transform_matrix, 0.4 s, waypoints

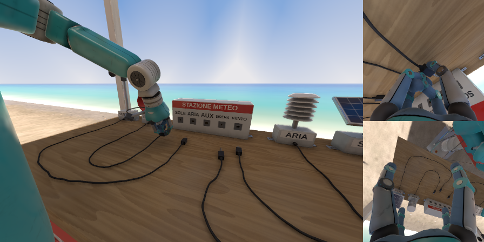R 387 -161 490, 0 0 -100, 0 100 0, 126, tips 0 -73 123, 72 0 123, 0 72 123, -72 0 123. L 405 406 51, 35 11 -93, -30 95 1, 12, tips 0 17 127, -11 0 99, 0 -8 122, 17 0 78. Base. Head 44 17. Camera 144 65 228, 69 66 -30, 69 -72 0
right matrix: -1.000 0.001 -0.003 0.387 0.001 1.000 0.000 -0.161 0.003 0.000 -1.000 0.490; gripper: 0.126; thumb: 0.000 -0.073 0.123; index: 0.072 0.000 0.123; middle: 0.000 0.072 0.123; ring: -0.072 0.000 0.123
left matrix: -0.890 -0.297 0.346 0.405 -0.274 0.955 0.114 0.406 -0.365 0.006 -0.931 0.051; gripper: 0.012; thumb: 0.000 0.017 0.127; index: -0.011 0.000 0.099; middle: 0.000 -0.008 0.122; ring: 0.017 0.000 0.078
base: 0.000 0.000 0.000
head: 0.762 0.302

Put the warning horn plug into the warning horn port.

right matrix: -1.000 0.000 -0.001 0.387 0.000 1.000 0.000 -0.161 0.001 0.000 -1.000 0.490
left matrix: -0.889 -0.287 0.357 0.446 -0.264 0.958 0.114 0.348 -0.375 0.008 -0.927 0.085; gripper: 0.000; thumb: 0.000 0.001 0.119; index: -0.016 0.000 0.093; middle: 0.000 0.008 0.112; ring: 0.017 0.000 0.080
base: -0.001 0.000 0.001
head: 0.759 0.303
